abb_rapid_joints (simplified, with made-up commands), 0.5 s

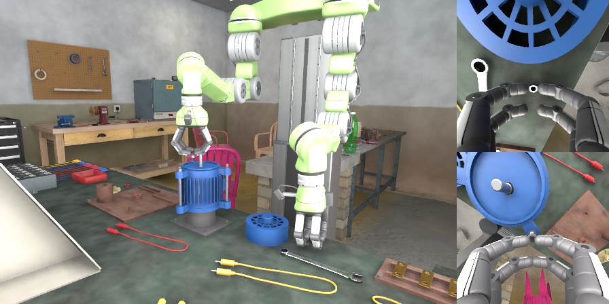R joints -18 -15 89 33 120 144 -171, 477 -82 181, -6 -6 -100, 65 -76 1, 6, tips 18 -11 131, 18 11 130, -18 5 130, -18 -6 131. L joints 12 -18 47 67 34 -117 39, 434 295 4, -2 8 -100, -98 -22 0, 14, tips 19 15 130, 18 -15 130, -18 -15 131, -18 15 130. Torso joints 809. Base. Camera 1076 573 356, -75 -64 -18, -65 76 1
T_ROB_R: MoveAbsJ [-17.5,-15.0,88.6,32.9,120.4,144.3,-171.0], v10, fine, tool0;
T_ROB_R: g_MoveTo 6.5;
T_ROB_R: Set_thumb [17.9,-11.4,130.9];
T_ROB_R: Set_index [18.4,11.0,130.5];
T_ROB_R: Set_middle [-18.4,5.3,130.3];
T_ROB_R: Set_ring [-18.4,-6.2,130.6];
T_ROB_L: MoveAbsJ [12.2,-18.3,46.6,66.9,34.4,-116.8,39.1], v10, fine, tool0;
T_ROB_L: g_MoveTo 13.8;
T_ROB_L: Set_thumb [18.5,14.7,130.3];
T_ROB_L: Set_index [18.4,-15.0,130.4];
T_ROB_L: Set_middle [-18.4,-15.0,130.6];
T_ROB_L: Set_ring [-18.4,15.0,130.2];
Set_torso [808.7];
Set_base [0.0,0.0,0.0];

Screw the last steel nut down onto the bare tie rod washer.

T_ROB_R: MoveAbsJ [-17.5,-14.9,87.9,33.3,120.8,143.7,-170.5], v10, fine, tool0;
T_ROB_R: g_MoveTo 0.0;
T_ROB_R: Set_thumb [18.0,-7.8,128.6];
T_ROB_R: Set_index [18.4,5.3,127.7];
T_ROB_R: Set_middle [-18.4,-1.2,126.6];
T_ROB_R: Set_ring [-18.4,0.1,127.0];
T_ROB_L: MoveAbsJ [12.3,-18.4,46.5,66.9,34.3,-116.6,38.9], v10, fine, tool0;
T_ROB_L: Set_thumb [18.5,15.2,130.6];
T_ROB_L: Set_index [18.4,-15.2,130.5];
T_ROB_L: Set_middle [-18.4,-14.9,130.6];
T_ROB_L: Set_ring [-18.4,15.2,130.3];
Set_base [0.1,0.1,0.0];
